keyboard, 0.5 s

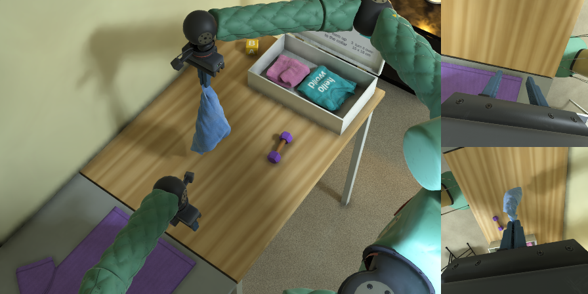R -95 1279 1137, 0 100 1, -80 0 61, 3. L -158 1518 821, 12 98 13, 80 -2 -61, 51. Base. Camera 1670, -3 81 58, 100 4 0

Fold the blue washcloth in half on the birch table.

R> x2
